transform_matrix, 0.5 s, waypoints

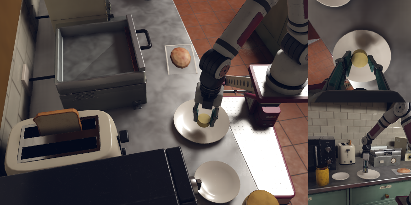R 468 -383 63, 1 0 -100, -21 -98 0, 45. Camera 1100 -552 881, -65 0 -76, 0 100 -1
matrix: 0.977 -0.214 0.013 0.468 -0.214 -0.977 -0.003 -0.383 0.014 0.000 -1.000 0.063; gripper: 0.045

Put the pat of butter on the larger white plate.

matrix: 0.982 -0.189 0.010 0.443 -0.189 -0.982 -0.001 -0.386 0.010 -0.001 -1.000 0.035; gripper: 0.063
